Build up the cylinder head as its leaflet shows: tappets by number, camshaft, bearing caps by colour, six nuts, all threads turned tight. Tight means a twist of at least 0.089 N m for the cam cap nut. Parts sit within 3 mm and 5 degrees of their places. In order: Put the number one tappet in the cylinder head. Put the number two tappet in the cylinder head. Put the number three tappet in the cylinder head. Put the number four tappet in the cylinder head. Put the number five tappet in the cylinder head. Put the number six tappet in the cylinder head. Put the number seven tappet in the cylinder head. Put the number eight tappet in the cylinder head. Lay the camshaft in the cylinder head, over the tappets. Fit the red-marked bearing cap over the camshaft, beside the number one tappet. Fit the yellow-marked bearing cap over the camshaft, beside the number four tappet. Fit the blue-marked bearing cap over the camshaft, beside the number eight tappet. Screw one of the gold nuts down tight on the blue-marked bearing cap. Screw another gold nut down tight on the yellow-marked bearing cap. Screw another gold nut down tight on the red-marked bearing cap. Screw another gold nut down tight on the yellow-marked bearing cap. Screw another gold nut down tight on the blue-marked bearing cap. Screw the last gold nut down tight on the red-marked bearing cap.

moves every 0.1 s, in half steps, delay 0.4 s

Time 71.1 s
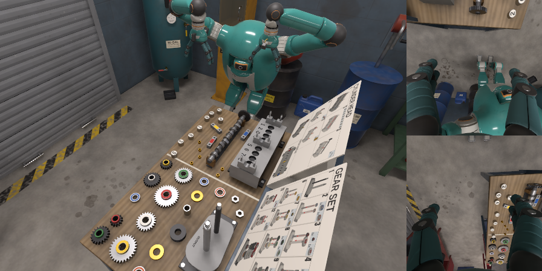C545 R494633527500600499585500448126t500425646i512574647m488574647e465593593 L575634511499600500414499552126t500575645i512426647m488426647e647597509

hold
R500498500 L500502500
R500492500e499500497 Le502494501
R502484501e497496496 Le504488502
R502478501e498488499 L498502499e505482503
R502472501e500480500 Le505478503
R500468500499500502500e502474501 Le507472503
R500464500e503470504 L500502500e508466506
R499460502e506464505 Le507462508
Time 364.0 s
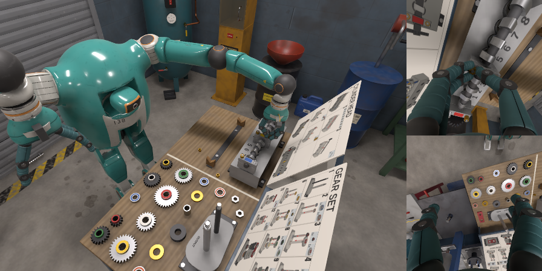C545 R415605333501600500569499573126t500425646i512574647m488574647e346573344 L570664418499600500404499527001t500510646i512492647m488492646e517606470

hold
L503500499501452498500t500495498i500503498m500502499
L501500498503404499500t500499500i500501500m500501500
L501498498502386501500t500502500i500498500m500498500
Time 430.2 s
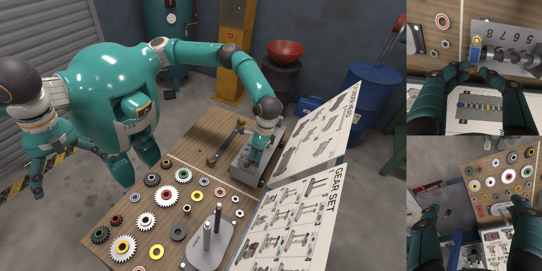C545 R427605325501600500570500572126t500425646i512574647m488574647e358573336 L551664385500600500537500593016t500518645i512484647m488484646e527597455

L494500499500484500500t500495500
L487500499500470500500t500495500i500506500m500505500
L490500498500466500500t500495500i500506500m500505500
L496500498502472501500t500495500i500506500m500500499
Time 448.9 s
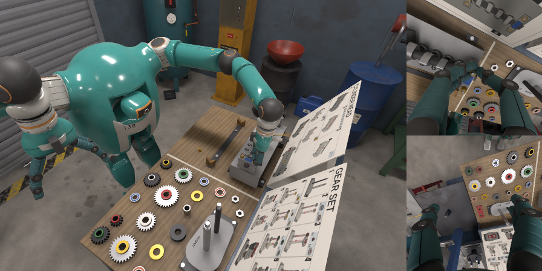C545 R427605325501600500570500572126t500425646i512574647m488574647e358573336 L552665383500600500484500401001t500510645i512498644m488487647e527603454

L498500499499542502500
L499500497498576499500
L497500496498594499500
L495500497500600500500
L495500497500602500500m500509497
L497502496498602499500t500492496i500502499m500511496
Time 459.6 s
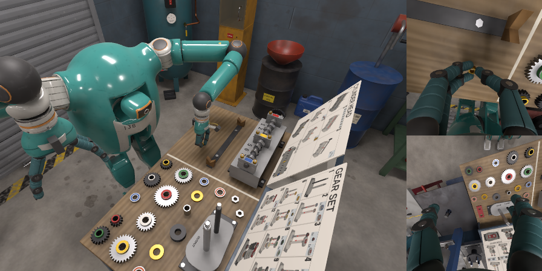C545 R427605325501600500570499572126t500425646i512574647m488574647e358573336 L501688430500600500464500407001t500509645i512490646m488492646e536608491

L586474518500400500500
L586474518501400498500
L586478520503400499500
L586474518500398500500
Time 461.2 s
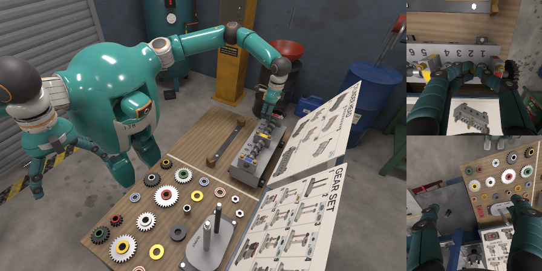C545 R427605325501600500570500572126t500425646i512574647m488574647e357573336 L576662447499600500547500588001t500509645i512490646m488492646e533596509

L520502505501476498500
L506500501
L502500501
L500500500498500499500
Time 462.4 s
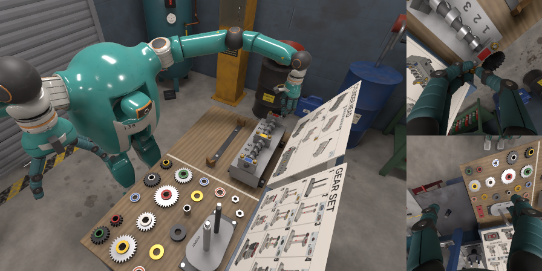C545 R427605325501600500570500572126t500425646i512574647m488574647e358573336 L592659451500600500481500598001t500509645i512491646m488492646e535598499

L500516500
L502516501500508500500
L502510501500550500500
L504502500500594500500
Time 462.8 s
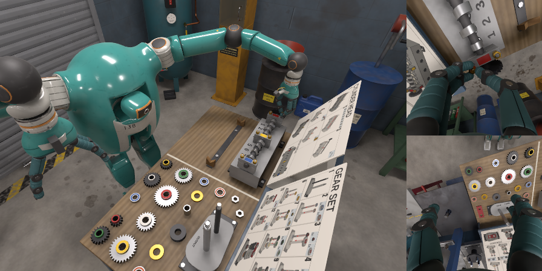C545 R427605325501600500570500572126t500425646i512574647m488574647e358573336 L591661452501600499453502588001t500509645i512491646m488492646e534597502

L504502500500614500500t500492497m500505498
L504502500498618499500
L503502499498618499500
L503502499500618500500
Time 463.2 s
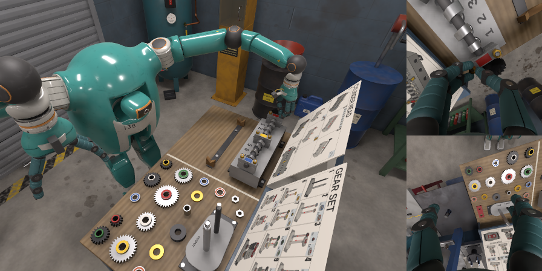C545 R427605325501600500570499572126t500425646i512574647m488574647e358573336 L591664452501600498476502597001t500510645i512491646m488493646e535598503

L504502497500618500500
L502502496499620497500
L501502498499620497500
L501502498498618499500
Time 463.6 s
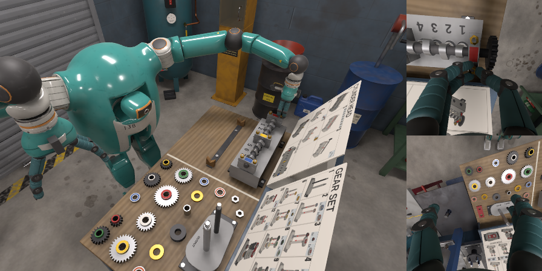C545 R427605325501600500570500572126t500425646i512574647m488574647e358573336 L592664452499600498560502580001t500509645i512491646m488493646e535600502

L499502497500618500500e500498491
L498500499499620497500
L498500499499620497500
L497502501498618499500
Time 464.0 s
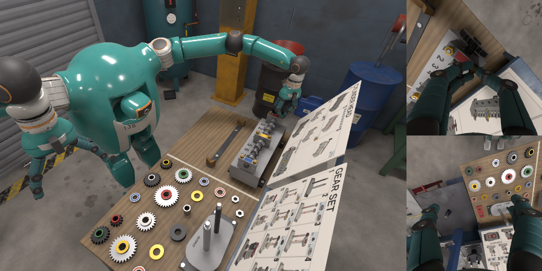C545 R427605325501600500570500572126t500425646i512574647m488574647e358573336 L592664451498600499600502503001t500509645i512491646m488493646e535602500

L499502502498618499500
L499500502498618499500
L498500504498618499500
L498500504498618499500
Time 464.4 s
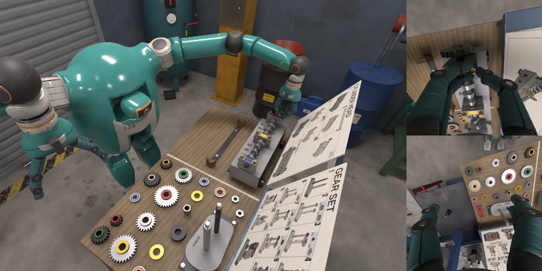C545 R427605325501600500570500572126t500425646i512574647m488574647e358573336 L592664451499600500564501423001t500509645i512491646m488493646e536602499

L498500504498618499500
L500500504496618498500
L500500504496618498500e498496508
L500500504498618499500
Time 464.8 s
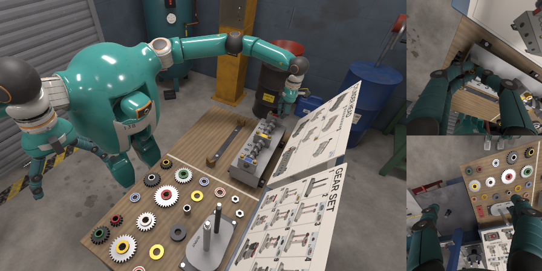C545 R427605325501600500570499572126t500425646i512574647m488574647e358573336 L591664451499600501481500402001t500510645i512491646m488493646e536603499

L502500505498618499500m500504499
L503500504498620499500
L503500504498620499500
L503500504498610499500
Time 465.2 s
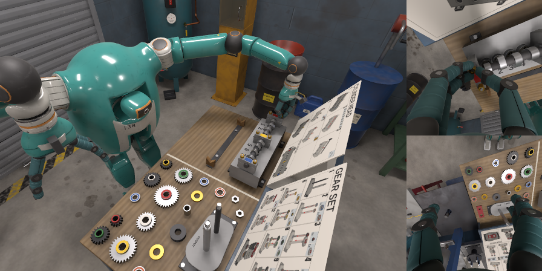C545 R426605325501600500570499572126t500425646i512574647m488574647e357573336 L591664451500600500411500454001t500510645i512491646m488493646e535603501

L503500504498568499500
L502500501500524500500
hold
hold
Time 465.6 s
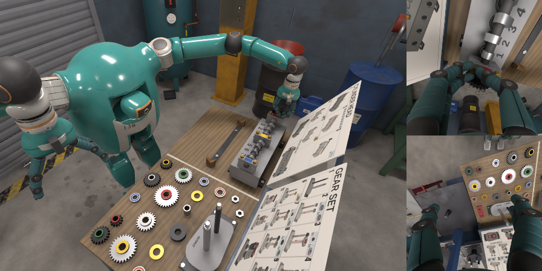C545 R427605325501600500570499572126t500425646i512574647m488574647e357572336 L591664452500600500408500540001t500510645i512491646m488493646e535603502

L501500498500452500500t500493497i500505498m500503499
L501500498500404500500t500498499i500502499m500501499
L501500498502388501500t500501500i500499500m500499500
L501498498502384501500t500502500i500497500m500498500e500490496
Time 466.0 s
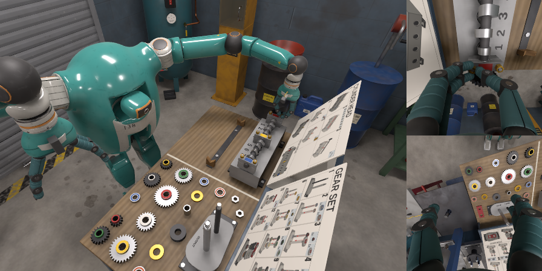C545 R427605325501600500570499572126t500425646i512574647m488574647e357572336 L591664452499600500418500558001t500510645i512491646m488493646e535604502

L501496498502384501500t500503500i500496500m500497500
L502496496500386500500t500504500i500495500m500495500
L502500496502388501500t500505499i500494500m500493500
L501500498502386501500i500496500
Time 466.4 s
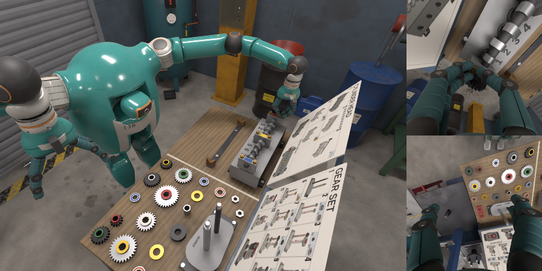C545 R427605325501600500570500572126t500425646i512574647m488574647e357572336 L591664452499600500400499495003t500512646i512490646m488492646e535604501

L503500499502386501500t500502500i500499501
L503500499502386501500
L503500499502386501500t500499500
L502500501502386501500
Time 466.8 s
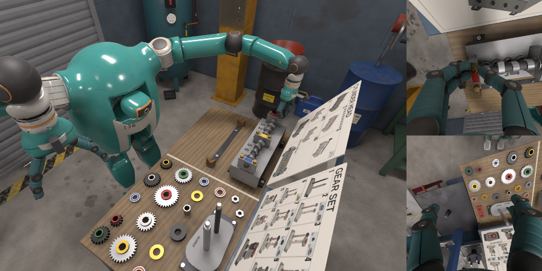C545 R427605325501600500570500572126t500425646i512574647m488574647e357572336 L591663451499600500439500420014t500517645i512484646m488486646e535602500

L502500501502386501500
L502500501503386499500e500490500
L502500501501386498500
L501500503500386500500
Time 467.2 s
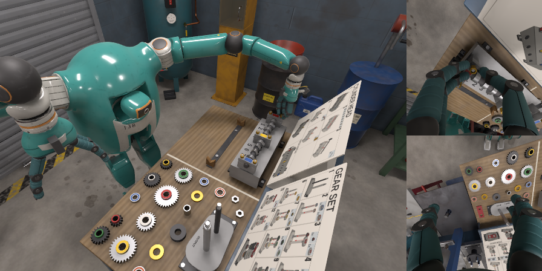C545 R427605325501600500570500572126t500425646i512574647m488574647e357572336 L592663451499600500521500402016t500518645i512484647m488484646e535602500

L503496504500386500500
L501500503502386501500
L499502502501388503500
L499502502501388503500
